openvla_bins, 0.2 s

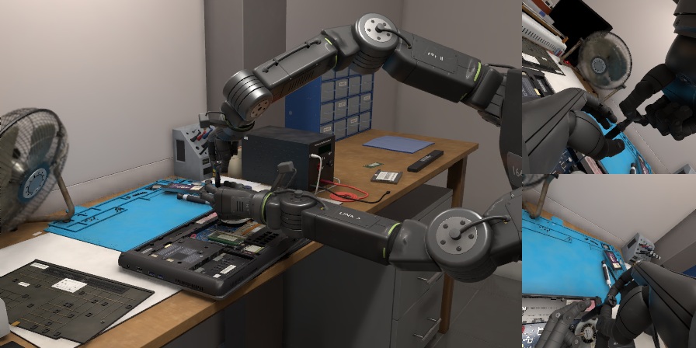R -87 -4 1133, -7 94 32, -39 -32 86, 2, tips 15 28 89, 16 48 91, 5 38 53, -9 36 47, -18 35 43. L -85 23 1132, -36 -27 89, 93 -10 35, 23, tips 13 -22 105, 20 -57 106, 5 -57 105, -8 -34 55, -18 -33 50. Camera 450, 0 -96 -28

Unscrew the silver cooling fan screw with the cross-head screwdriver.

129 126 128 128 128 128 0 128 128 128 128 128 128 128 128 128 128 128 128 128 128 128 128 128 128 128 128 128 73 128 128 128 128 128 128 128 128 128 128 128 128 128 128 128
